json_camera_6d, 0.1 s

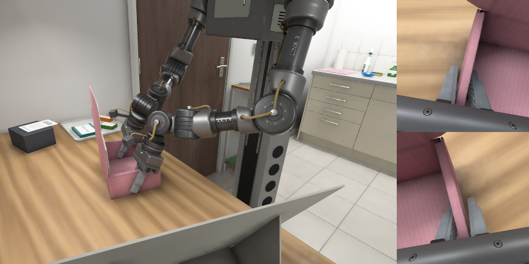R -296 79 891, -51 83 22, -40 -46 79, 17. L -193 163 706, -43 90 8, -49 -31 82, 17. Base. Camera 468, 6 -92 -40
{"right": {"position": [-0.296, 0.079, 0.891], "rotation": [-0.761, -0.313, -0.568, -0.405, -0.456, 0.793], "gripper": 0.017}, "left": {"position": [-0.193, 0.163, 0.706], "rotation": [-0.756, -0.317, -0.572, -0.490, -0.306, 0.816], "gripper": 0.017}, "base": [0.000, 0.000, 0.000]}

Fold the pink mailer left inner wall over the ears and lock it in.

{"right": {"position": [-0.298, 0.097, 0.901], "rotation": [-0.763, -0.312, -0.566, -0.396, -0.467, 0.791], "gripper": 0.014}, "left": {"position": [-0.193, 0.184, 0.714], "rotation": [-0.759, -0.315, -0.570, -0.494, -0.291, 0.819], "gripper": 0.014}, "base": [0.000, 0.000, 0.000]}
